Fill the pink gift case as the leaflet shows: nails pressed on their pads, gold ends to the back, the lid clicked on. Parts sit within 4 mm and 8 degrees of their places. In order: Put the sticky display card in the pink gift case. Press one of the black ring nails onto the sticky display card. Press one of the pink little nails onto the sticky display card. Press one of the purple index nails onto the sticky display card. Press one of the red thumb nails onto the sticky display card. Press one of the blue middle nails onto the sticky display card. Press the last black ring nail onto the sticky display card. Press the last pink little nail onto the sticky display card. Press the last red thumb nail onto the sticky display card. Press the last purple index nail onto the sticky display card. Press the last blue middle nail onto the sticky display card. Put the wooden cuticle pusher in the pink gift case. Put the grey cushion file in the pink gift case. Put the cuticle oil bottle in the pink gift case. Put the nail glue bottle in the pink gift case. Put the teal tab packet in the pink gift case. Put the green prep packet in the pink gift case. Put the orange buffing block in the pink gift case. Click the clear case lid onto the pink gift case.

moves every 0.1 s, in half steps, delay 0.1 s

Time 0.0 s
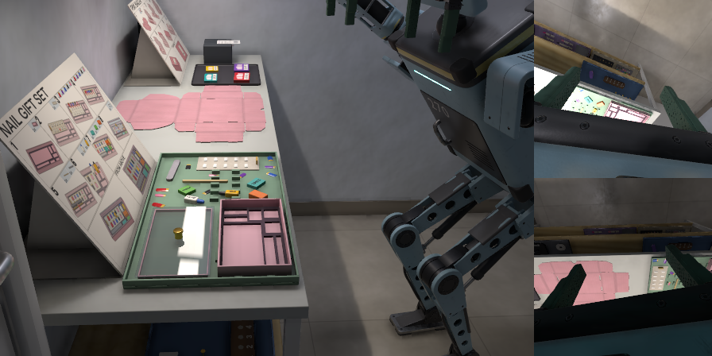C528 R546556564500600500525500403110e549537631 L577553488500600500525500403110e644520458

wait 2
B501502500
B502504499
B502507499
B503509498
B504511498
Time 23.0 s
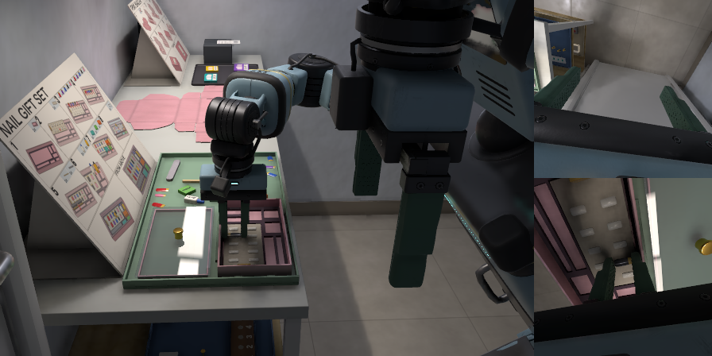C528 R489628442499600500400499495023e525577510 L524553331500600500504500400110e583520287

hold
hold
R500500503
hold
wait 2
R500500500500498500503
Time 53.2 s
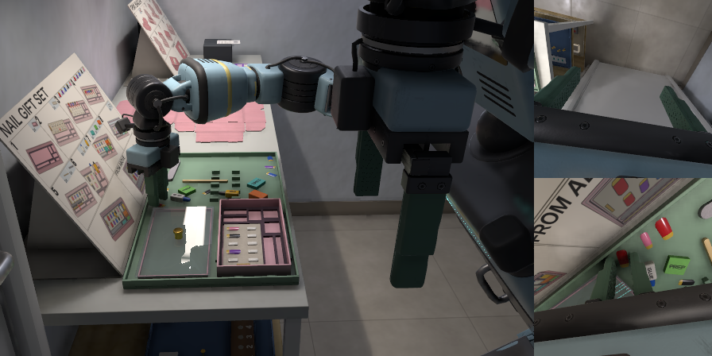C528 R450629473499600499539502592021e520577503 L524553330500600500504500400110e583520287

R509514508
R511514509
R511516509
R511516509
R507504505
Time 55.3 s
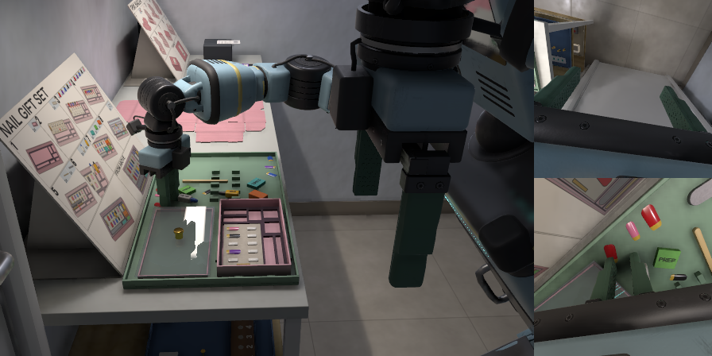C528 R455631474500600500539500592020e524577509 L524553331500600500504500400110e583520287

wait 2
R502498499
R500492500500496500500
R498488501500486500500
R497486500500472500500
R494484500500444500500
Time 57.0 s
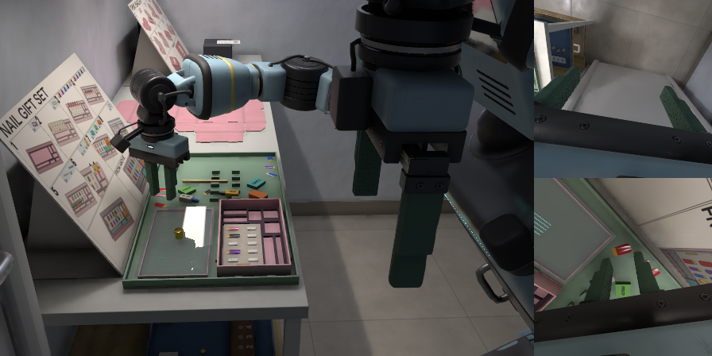C528 R452627474500600500411500546030e522577505 L524553331500600500504500400110e583520287

hold
hold
hold
R499504498
R499508498
R499514498
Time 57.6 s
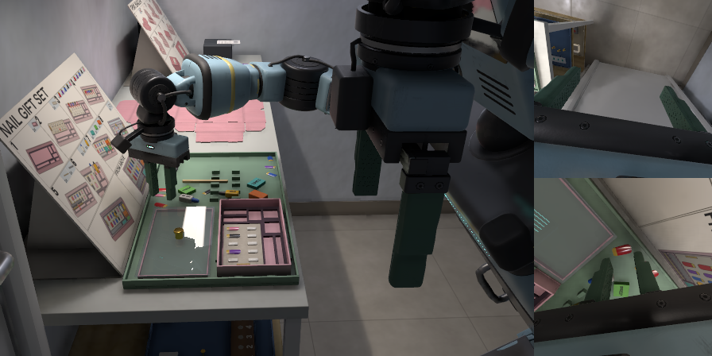C528 R452627474500600500409500542030e522577505 L524553331500600500504500400110e583520287

R500518500
R500514500
hold
hold
hold
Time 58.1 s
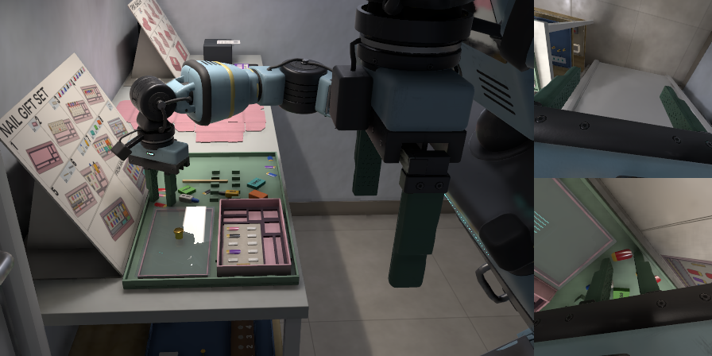C528 R452630474500600500409500542030e521579505 L524553331500600500504500400110e583520287

R500504500
R498508501
hold
hold
R500502500500500500497
hold
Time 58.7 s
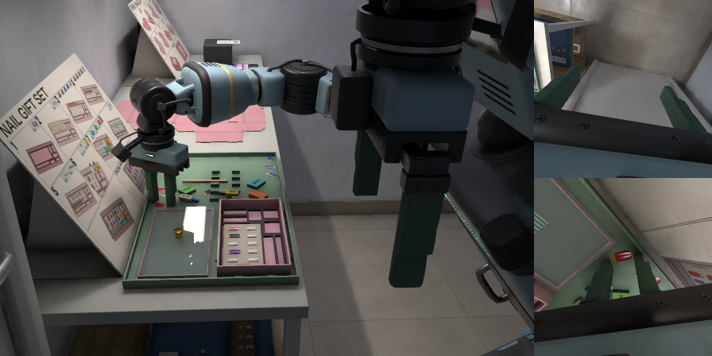C528 R451631474500600500409500542030e521579505 L524553331500600500504500400110e583520287

hold
R500502500500500500497
hold
hold
hold
hold
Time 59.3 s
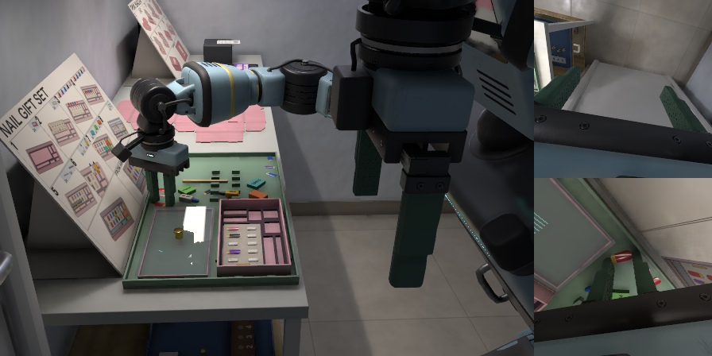C528 R451631474500600500409500542026e521579505 L524553331500600500504500400110e583520287

R500488500
R502472499500502500500
R507454489500512500500
R516444479500528500500
R529446463500554500500
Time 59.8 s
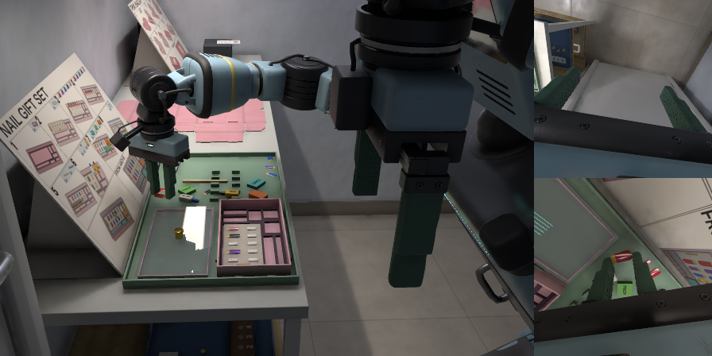C528 R452626473500600500411500546026e522577505 L524553331500600500504500400110e583520287

R538458449500576500500e507472505
R541476444500584500500e507478502
R541490444499586498500e506478500 Le500502500
R541500444499586498500e504482499
R543500442500586500500e503484497
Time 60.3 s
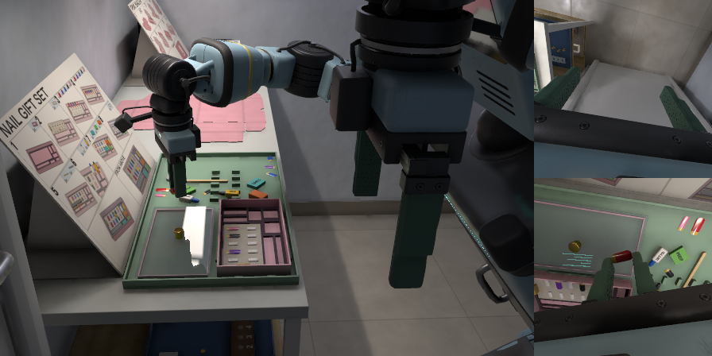C528 R463616459500600500467500594026e523570506 L524553331500600500504500400110e583520287

R544500441500588500500
R544500441499588498500
R544500441499588498500
R543500442500588500500
R544502441500588500500e494482481
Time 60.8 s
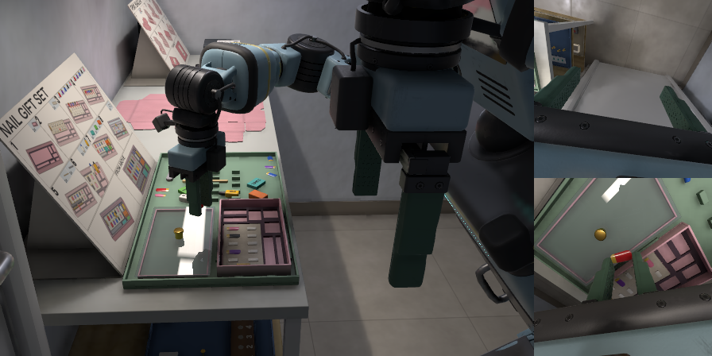C528 R475616442500600500548500588026e523566503 L524553331500600500504500400110e583520287

R544506441499588498500e495478478
R543512440499588498500
R544520441500590500500
R537526450500576500500
R524532466499552498500
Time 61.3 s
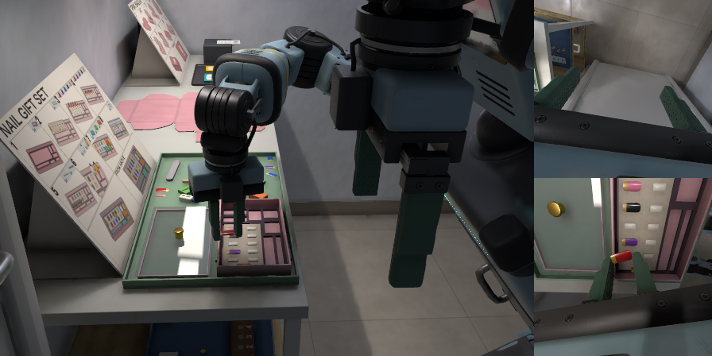C528 R488620426499600500597501524026e520561497 L524553331500600500504500400110e583520287

R514534483499528498500
R506530495
R500524500
R498516501500500500500
R500508500
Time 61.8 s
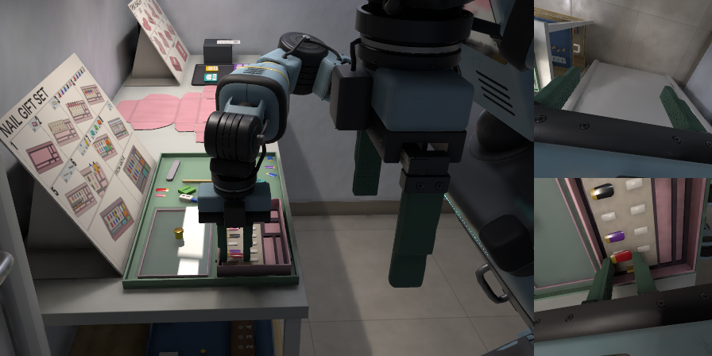C528 R490627423500600500600500506026e518564494 L524553331500600500504500400110e583520287

R500504500
hold
hold
hold
R497502500
R494504500
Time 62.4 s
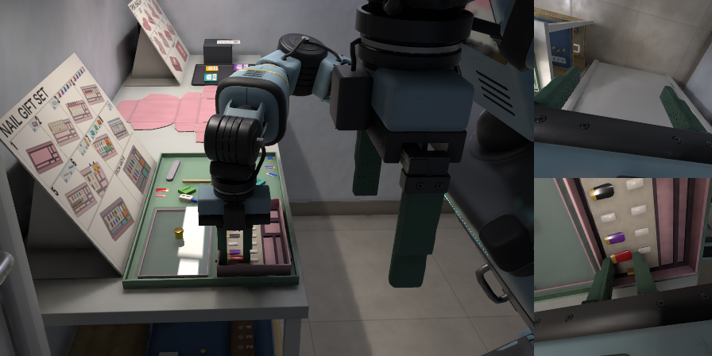C528 R490628423500600500600500505026e518564494 L524553331500600500504500400110e583520287

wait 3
R500500500500500500503
hold
hold
R500498500
R501496504
R502496512
R500496513
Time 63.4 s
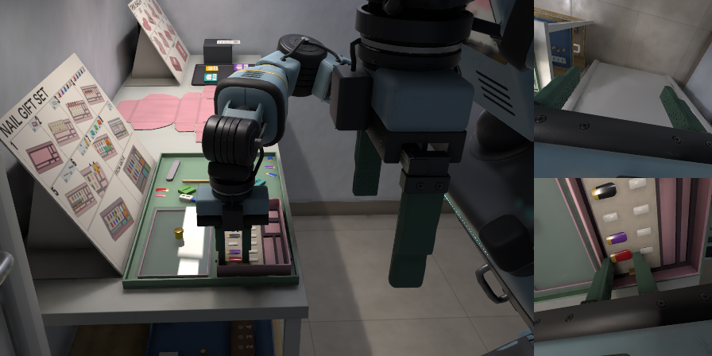C528 R490628423500600500600500506029e518565494 L524553331500600500504500400110e583520287

R501500507
hold
R500500500
hold
hold
hold
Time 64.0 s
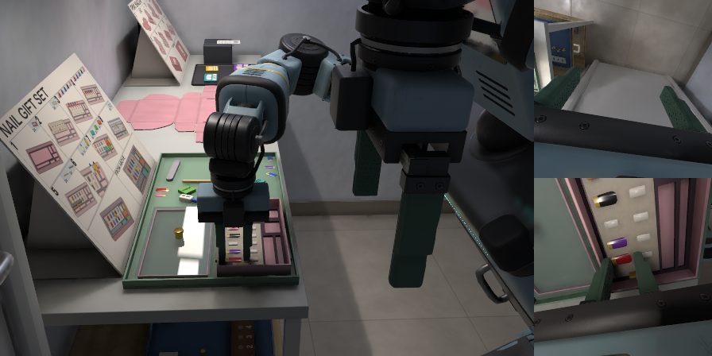C528 R490628425500600500600500505029e519565495 L524553331500600500504500400110e583520287

R498500501500500500479
R497500500
hold
R500502500
hold
R500502500
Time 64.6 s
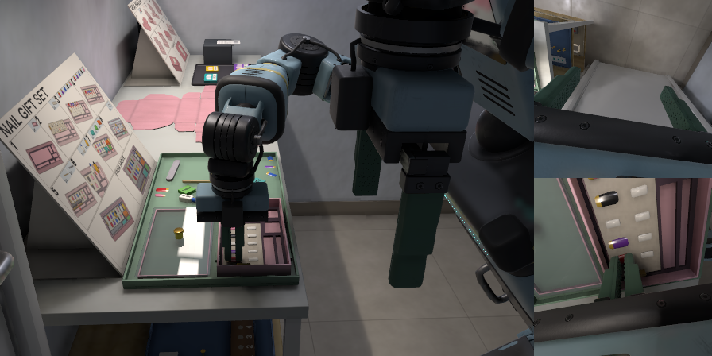C528 R489628425500600500600500505006e519565495 L524553331500600500504500400110e583520287

R500502500
hold
R500502500
hold
R500504500
hold
R500506500
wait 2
R500498500
R500490503e504488502
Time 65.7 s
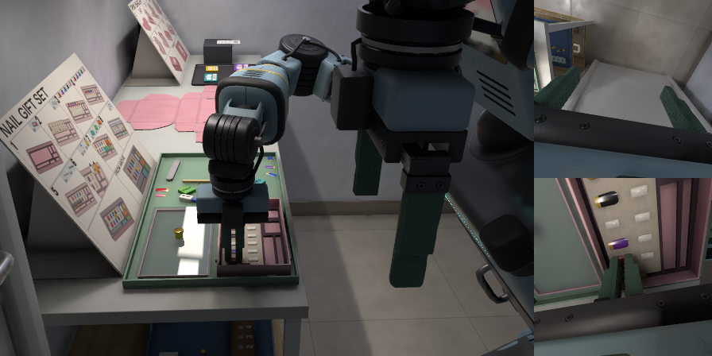C528 R489629425500600500600500505006e519565495 L524553331500600500504500400110e583520287

R503480519500494500500
R508472540500488500500
R515466576500476500500
R520466607500466500511
R524478630500458500500
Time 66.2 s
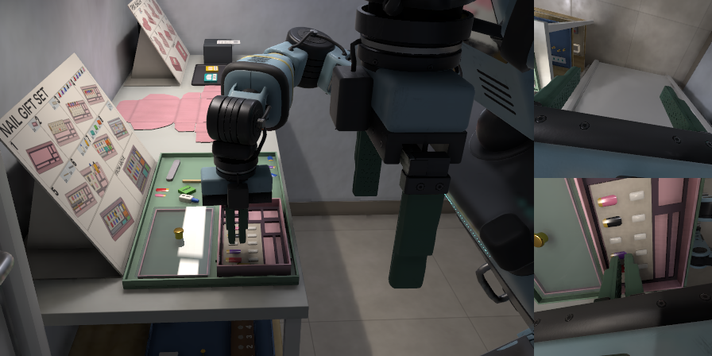C528 R491623434500600500599500516006e524563504 L524553330500600500504500400110e583520287

R527492640500454500500e586524600
R529500641502454499500e595530595
R529502641502456499500e600532583
R529506641502456499500
R527510640502454499500
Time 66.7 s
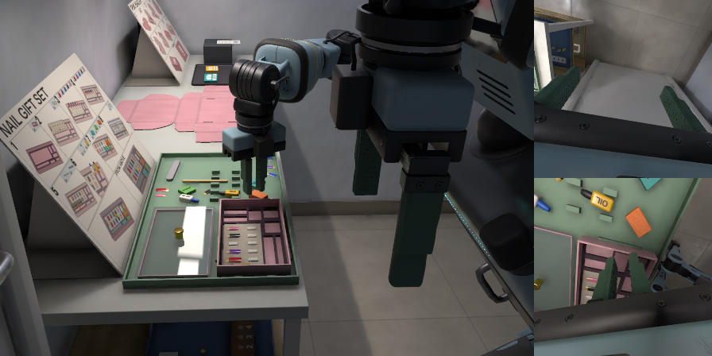C528 R497620468499600499586501551017e548570531 L524553331500600500504500400110e583520287

R525520634500456500500
R523528622500462500500
R517526588502472499500
R511520553503482500500
R504510526
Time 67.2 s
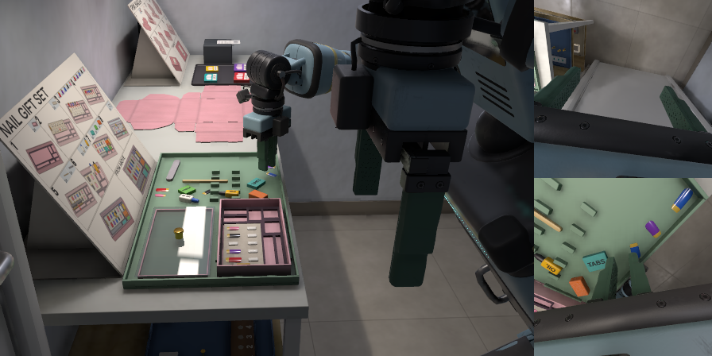C528 R505626505500600499558501581017e571581542 L524553331500600500504500400110e583520287

hold
hold
hold
hold
R502506499500498500500
R500512497500496500500
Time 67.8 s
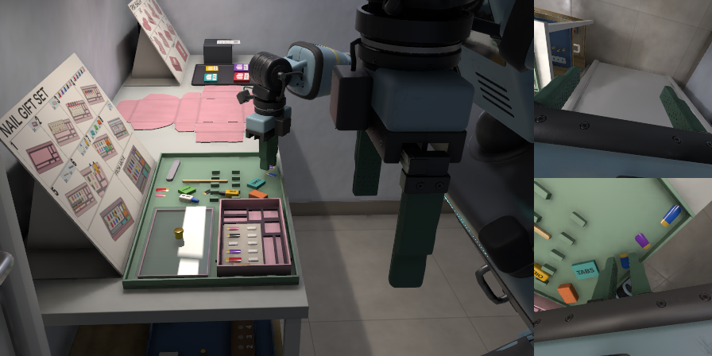C528 R505627508500600500556500583017e573582543 L524553331500600500504500400110e583520287

R499518498
R500520500
R500514500
R500506500
R500502500
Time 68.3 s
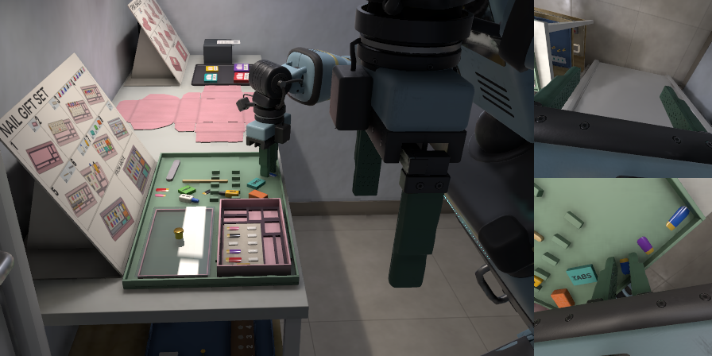C528 R505631508500600500554500584017e573583543 L524553331500600500504500400110e583520287

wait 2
R499500498
R497500497
R496500495
R496502495
R496502495
R493502495
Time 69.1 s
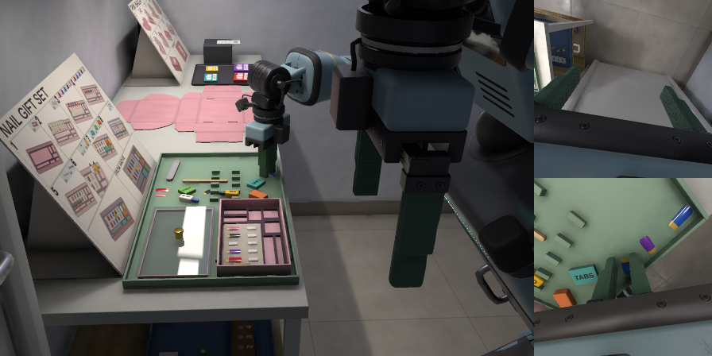C528 R505631507500600500554500584018e572583543 L524553331500600500504500400110e583520287

R493502495
R493504495
R493504495
R493504495
R493504495
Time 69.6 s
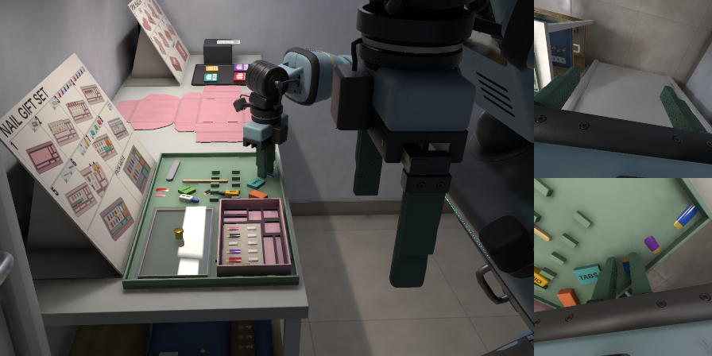C528 R504631507500600500554500584018e571582542 L524553331500600500504500400110e583520287

R493504495e495492497
R493504495
R495504497
R496504498
hold
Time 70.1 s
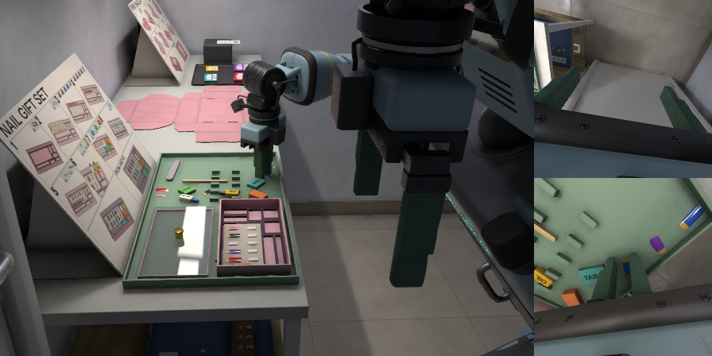C528 R502631505500600500554500584018e569581542 L524553331500600500504500400110e583520287

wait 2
R497502500
R498498501
R500496500
R500492500500498500500
R502486499500486500500
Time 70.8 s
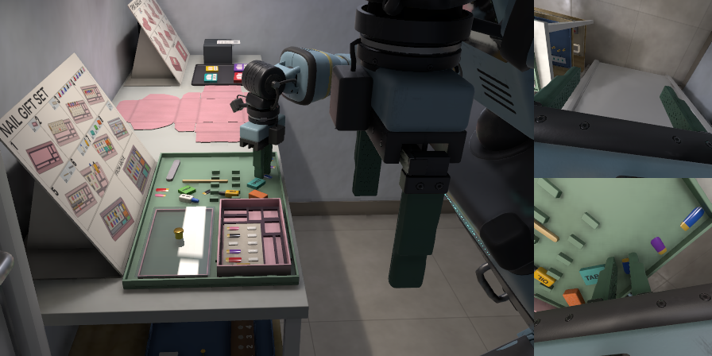C528 R502631505500600500554500584017e569581542 L524553331500600500504500400110e583520287

R502482499500468500500
R503480497500442500500
R503480497500418500512
R505488496500400500500
R505498496500392500500
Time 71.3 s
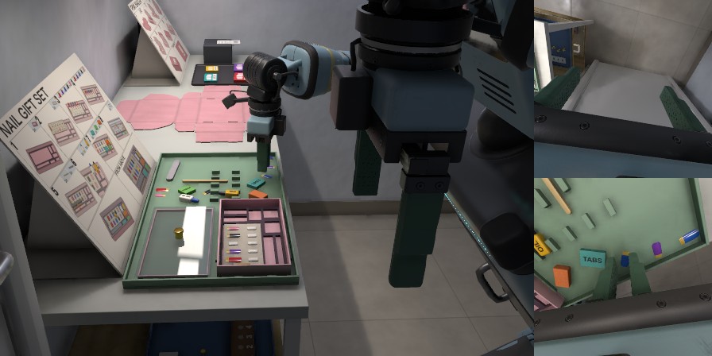C528 R503626505500600500514500599017e569580542 L524553331500600500504500400110e583520287

R505502496500390500500e503496500 Le500502500
R503504495500394500500
R502504496500410500500
R503508497500430500500
R502506499500458500500
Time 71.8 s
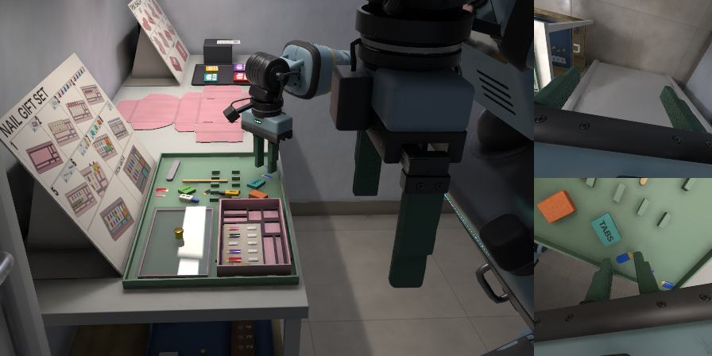C528 R504626504500600500426500567029e569580542 L524553331500600500504500400110e583520287

R500504500500482500500
hold
hold
hold
R501504502500508500500
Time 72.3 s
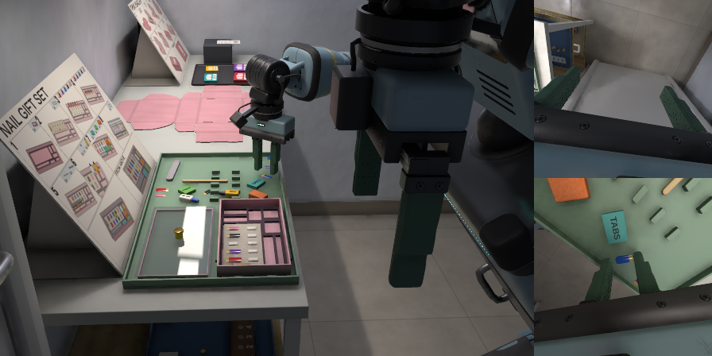C528 R504627504500600500414500551029e570581542 L524553331500600500504500400110e583520287

R503508503500514500500
R501516502500510500500
R501522502
R501518502
R500508500
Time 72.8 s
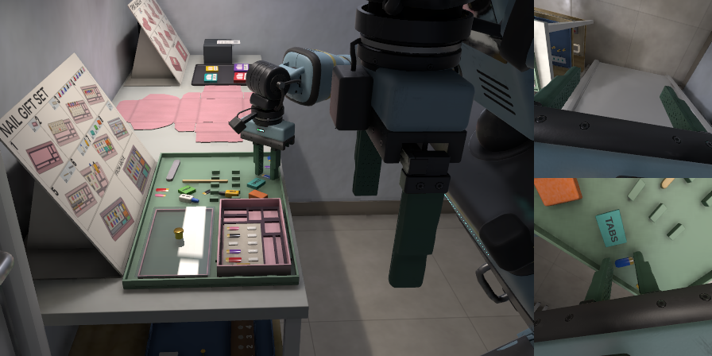C528 R504631504500600500417500556029e570582542 L524553331500600500504500400110e583520287

hold
hold
R500502500500500500497
hold
R498502501500500500497
hold
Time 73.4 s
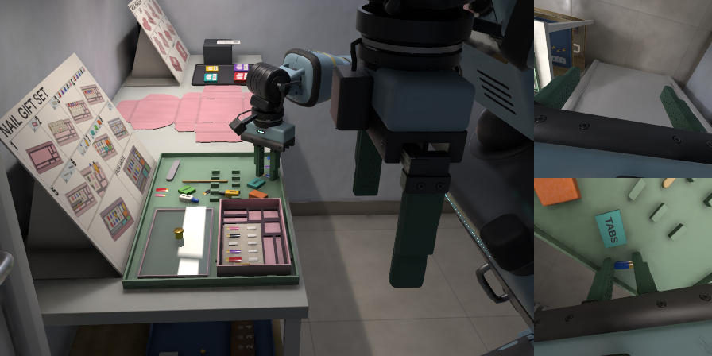C528 R504631504500600500417500556025e570582542 L524553331500600500504500400110e583520287

hold
R500502500
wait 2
R496482483500496500500
R491460458500490500500
R482446421500480500500e444462477
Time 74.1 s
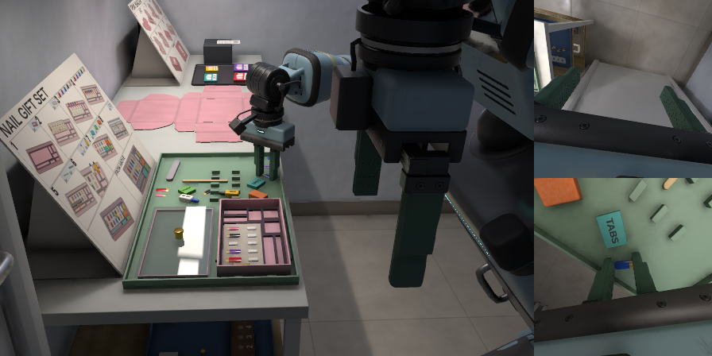C528 R504630503500600500417500555025e569581542 L524553331500600500504500400110e583520287

R476446392500470500500e423450466
R470464373500464500500
R470488363500462500500
R469506358499462498500
R470516360499462498500e400474414
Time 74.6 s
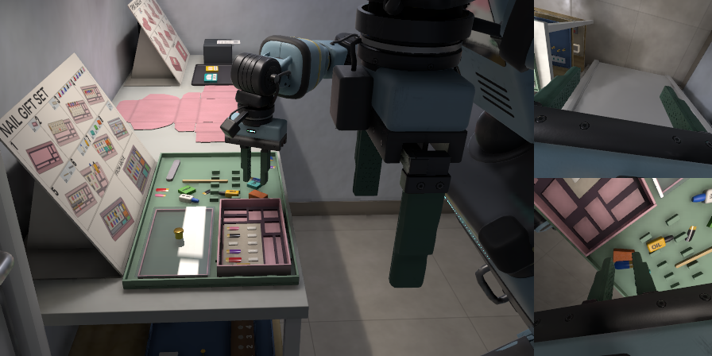C528 R498619476500600500406500533025e547570530 L524553331500600500504500400110e583520287

R471528367498462501500
R473536381498466501500
R480536412498476501500
R486528446498486501500
R493514477498494501500
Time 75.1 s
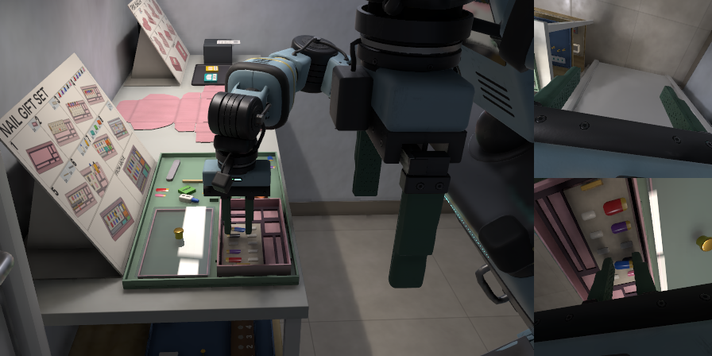C528 R491626441500600500400500499025e525568507 L524553331500600500504500400110e583520287

hold
hold
hold
hold
R497502500
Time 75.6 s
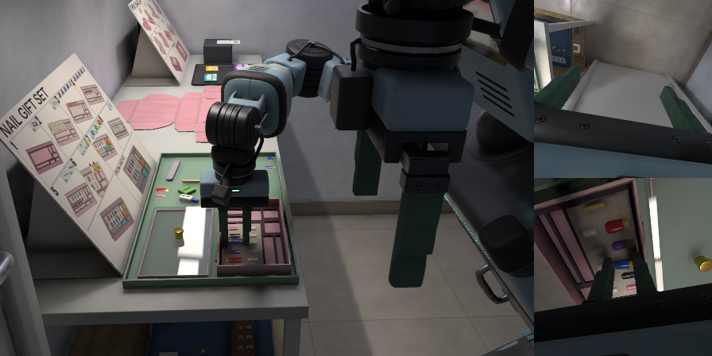C528 R490628436500600500400500495025e523569505 L524553331500600500504500400110e583520287

R494504500
R496502501
hold
hold
hold
R500500500499500498503
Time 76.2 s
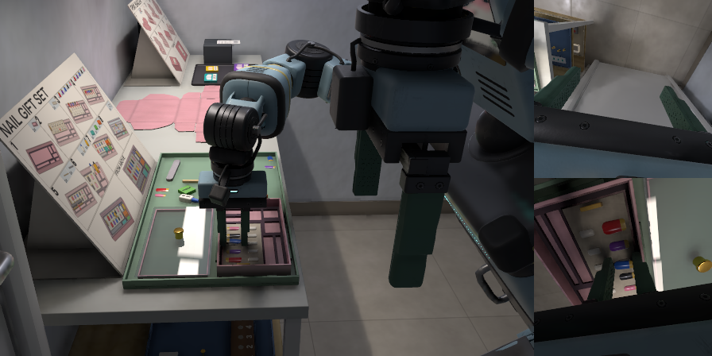C528 R489629436500600500400500495025e523570505 L524553331500600500504500400110e583520287

hold
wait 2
R500498503
R501496504
R501496504
hold
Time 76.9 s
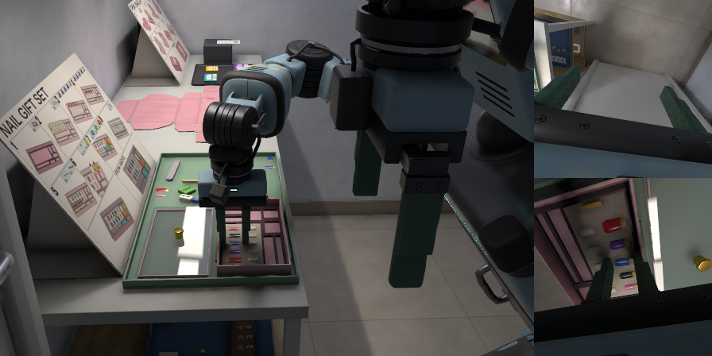C528 R489628436501600499400501495028e523570506 L524553331500600500504500400110e583520287

hold
hold
R498500507501502502480
R498500513
R499502508500502500500
R500504503
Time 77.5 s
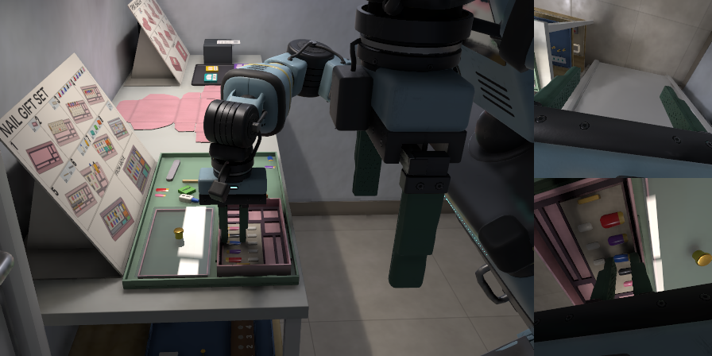C528 R489628438500600500400500496013e524570507 L524553331500600500504500400110e583520287

R500504500500498500500
R499502498500494500500
R500500497500492500500
R500500497500490500500e500492497
R500502497500490500500
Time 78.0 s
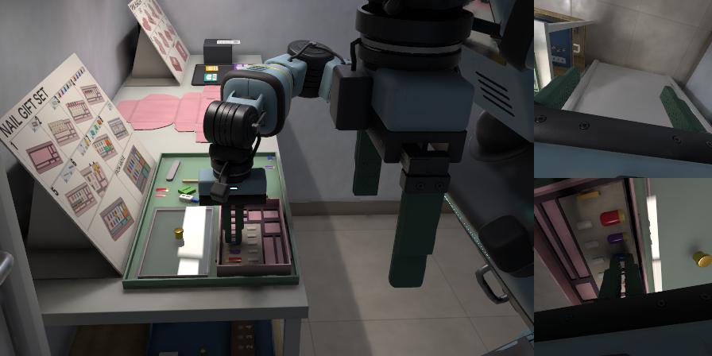C528 R489629438500600500400500494006e524570507 L524553331500600500504500400110e583520287

R499502498500490500500
R499502498500492500500
R500502500500494500500
hold
hold
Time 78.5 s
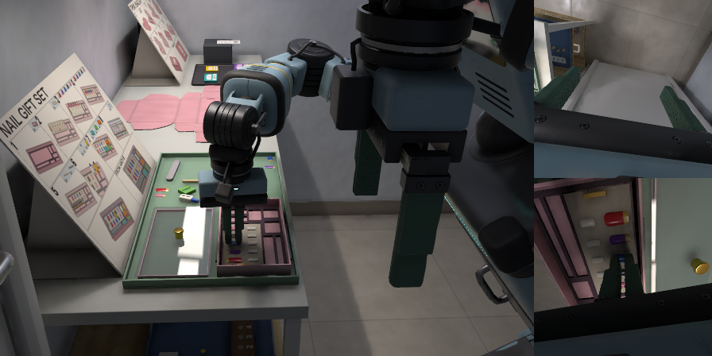C528 R489629438500600500401500485006e524569506 L524553331500600500504500400110e583520287

R500502500500496500500
R500502497500492500500
R500502497500492500500
R500502497500492500500
R500502497500490500500
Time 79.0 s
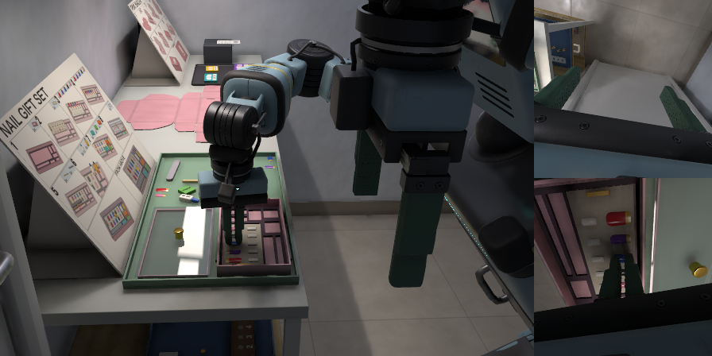C528 R489629438500600500402500480006e524569506 L524553331500600500504500400110e583520287

R500502497500490500500
hold
hold
R500500500
R500498500
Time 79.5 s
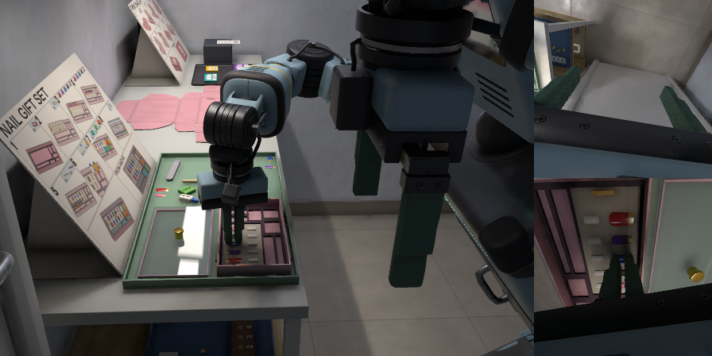C528 R489629437500600500403500474006e523570506 L524553331500600500504500400110e583520287

R501496502500506500500
R500494503500514500500
R501494510500522500500
R502496514500528500500
R501500510500520500500
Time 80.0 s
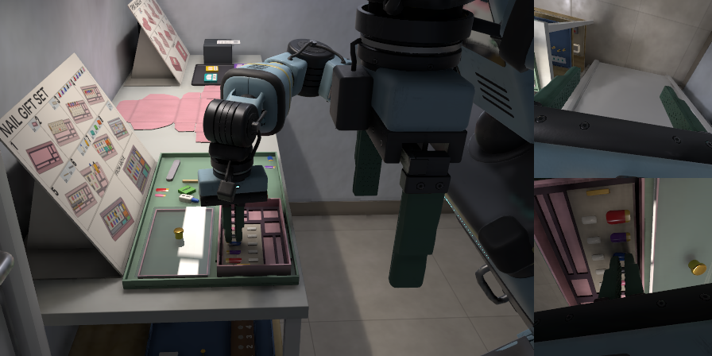C528 R489628438500600500402500481006e524569507 L524553331500600500504500400110e583521287

hold
hold
hold
R500500494500502500510
R500500487500502500521
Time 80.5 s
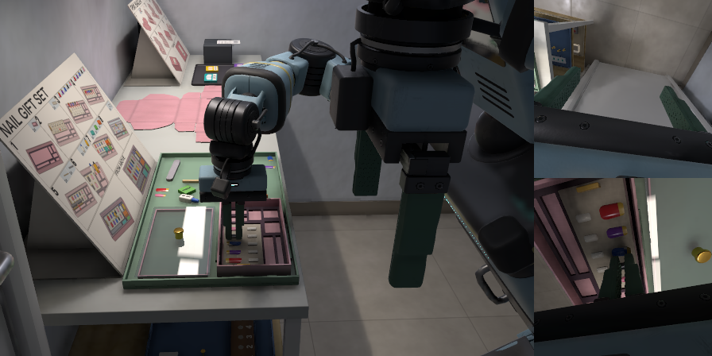C528 R489628440500600500400500493006e525569508 L524553331500600500504500400110e583520287

R501502486500502500500
R501504489500504500500
hold
R499502498
hold
hold
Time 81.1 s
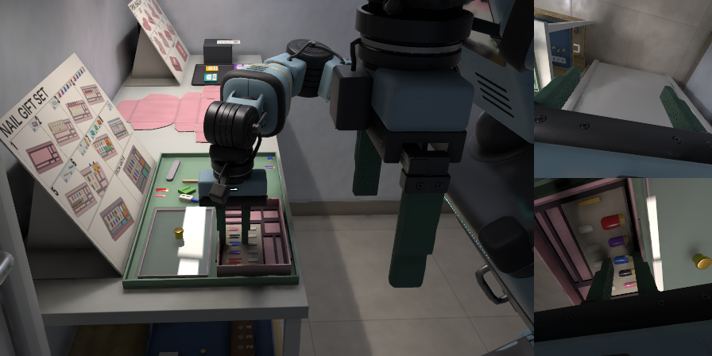C528 R489628437500600500400500496027e523569506 L524553331500600500504500400110e583520287

R500502500
R500506500
R500506500
R500504500
R500504500
hold
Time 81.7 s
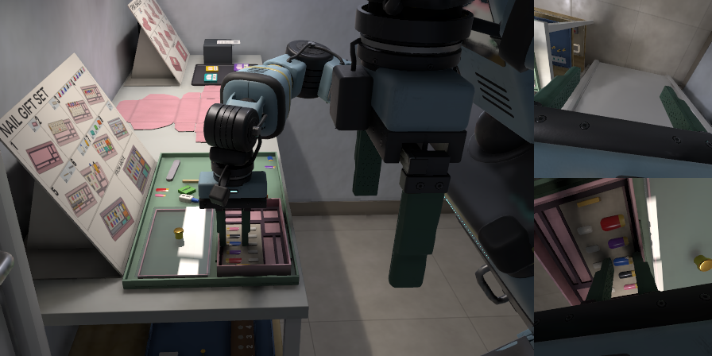C528 R489629437500600500400500496027e523570506 L524553331500600500504500400110e583520287

hold
R500500500500500500497
hold
R500500500500500500497
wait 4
R500500497
hold
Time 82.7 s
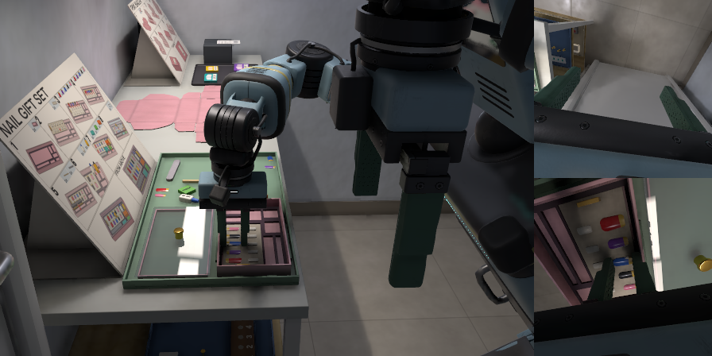C528 R489629437499600500400499496025e523570506 L524553331500600500504500400110e583520287

R500500494
hold
hold
hold
R500500497
R500500494
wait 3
